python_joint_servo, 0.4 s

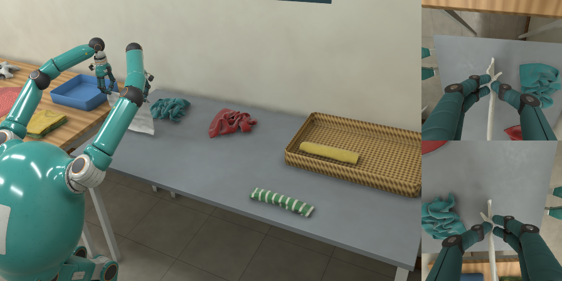R joints 151 43 -100 50 123 -102 -142, 612 -100 234, 0 1 -100, -100 0 0, 0, tips 0 -9 143, 12 9 145, -12 8 145. L joints 148 45 -93 52 -63 104 40, 612 113 234, 0 -1 -100, 100 1 0, 0, tips 0 7 144, 12 -10 146, -12 -10 145. Torso joints 331. Base. Camera -699 -1317 1153, 69 46 -56, 49 -86 -10
right.servo_j([2.640, 0.747, -1.745, 0.880, 2.144, -1.776, -2.470])
right.gripper.move(0.000)
right.move_thumb(0.000, -0.009, 0.143)
right.move_index(0.012, 0.009, 0.145)
right.move_middle(-0.012, 0.008, 0.145)
left.servo_j([2.590, 0.785, -1.621, 0.908, -1.100, 1.818, 0.696])
left.gripper.move(0.000)
left.move_thumb(0.000, 0.007, 0.144)
left.move_index(0.012, -0.010, 0.146)
left.move_middle(-0.012, -0.010, 0.145)
torso.move(0.331)
base.move(0.000, 0.000, 0.000)

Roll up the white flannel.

right.servo_j([2.641, 0.740, -1.744, 0.866, 2.141, -1.782, -2.476])
right.move_thumb(0.000, -0.003, 0.141)
right.move_index(0.012, 0.004, 0.143)
right.move_middle(-0.012, 0.003, 0.143)
left.servo_j([2.593, 0.778, -1.621, 0.894, -1.103, 1.825, 0.690])
left.move_thumb(0.000, 0.001, 0.141)
left.move_index(0.012, -0.003, 0.144)
left.move_middle(-0.012, -0.003, 0.143)
